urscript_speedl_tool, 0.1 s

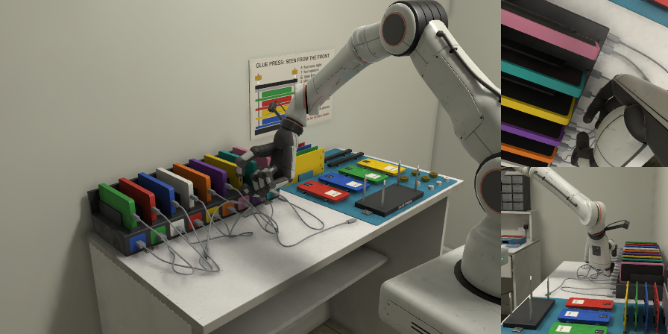R -38 467 1183, -85 30 -44, 30 95 9, 8, tips 24 46 154, 25 89 157, 9 62 103, -14 58 90, -31 56 81. Base. Camera 572, -1 34 94, 100 2 0

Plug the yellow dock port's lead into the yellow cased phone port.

speedl(in_tool([-0.028, -0.013, -0.036, -0.52, 0.02, 0.15]), a=5)
rq_move(242)
set_thumb([0.000, 0.000, 0.000])
set_index([0.000, 0.000, 0.000])
set_middle([0.000, 0.000, 0.000])
set_ring([0.000, 0.000, 0.000])
set_little([0.000, 0.000, 0.000])
set_base([0.000, 0.000, 0.00])
